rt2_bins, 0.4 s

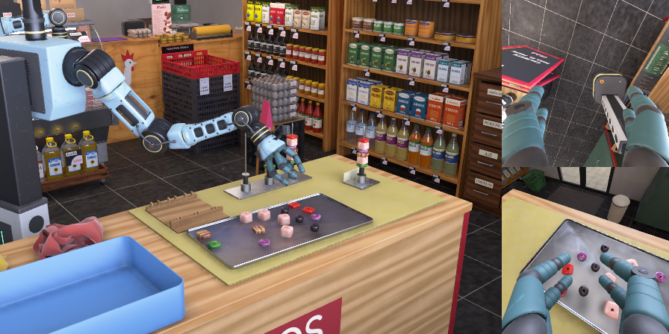R 281 -800 143, 7 -70 -71, -99 -10 0, 40, tips 19 -28 131, 19 28 131, -19 28 131, -19 -28 131. L 419 341 303, 0 0 -100, 0 -100 0, 112, tips 19 66 131, 19 -66 131, -19 -66 131, -19 66 131. Base. Camera -1122 -1576 751, 79 52 -34, 55 -84 0

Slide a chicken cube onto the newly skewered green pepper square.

0 69 94 101 133 128 150 164 128 128 128 128 128 128 128 128 128 128 128 128 128 128 128 128 128 128 0 128 128 128 128 128 128 128 128 128 128 128 128 128 128 128
